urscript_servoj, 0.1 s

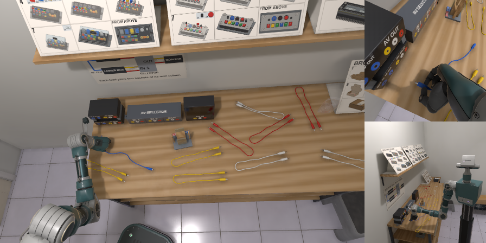R joints 11 3 56 98 -23 -94 106, 317 -540 38, 49 -12 -87, -84 -35 -42, 1, tips 19 34 106, 19 55 108, 7 45 63, -10 43 56, -22 42 51. Torso joints 855. Base. Camera -384 -316 1276, 24 -35 -91, -92 -37 -10
servoj([0.1879, 0.0571, 0.9707, 1.7103, -0.3952, -1.6485, 1.8492])
rq_move(253)
set_thumb([0.019, 0.034, 0.106])
set_index([0.019, 0.055, 0.108])
set_middle([0.007, 0.045, 0.063])
set_ring([-0.010, 0.043, 0.056])
set_little([-0.022, 0.042, 0.051])
set_torso([0.855])
set_base([0.000, 0.000, 0.0000])

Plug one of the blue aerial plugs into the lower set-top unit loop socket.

servoj([0.2231, 0.1185, 0.9817, 1.6009, -0.3803, -1.6121, 1.8432])
set_thumb([0.020, 0.040, 0.104])
set_index([0.020, 0.050, 0.105])
set_base([0.000, 0.000, 0.0002])
